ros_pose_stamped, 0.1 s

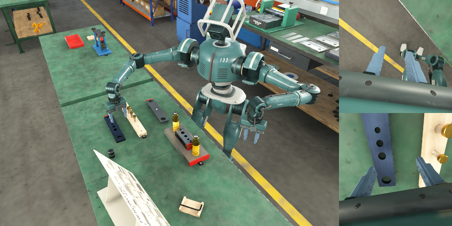R 553 -397 89, -1 1 -100, -93 37 1, 78. L 400 349 150, 0 0 -100, 3 -100 0, 40. Base. Camera 1413 578 1067, -65 -46 -61, -55 83 -4
right_pose: {position: {x: 0.5534, y: -0.3968, z: 0.0892}, orientation: {x: 0.562, y: -0.827, z: -0.005, w: 0.001}}
right_gripper: {position: 0.0776}
left_pose: {position: {x: 0.3999, y: 0.3493, z: 0.1501}, orientation: {x: 1.000, y: 0.014, z: -0.001, w: 0.002}}
left_gripper: {position: 0.0396}
base: {forward: 0.0000, left: 0.0000, turn_left: 0.000}

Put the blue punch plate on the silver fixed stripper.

right_pose: {position: {x: 0.5684, y: -0.4298, z: 0.0649}, orientation: {x: 0.511, y: -0.860, z: -0.003, w: -0.002}}
left_pose: {position: {x: 0.4003, y: 0.3491, z: 0.1501}, orientation: {x: 1.000, y: 0.014, z: -0.001, w: 0.002}}
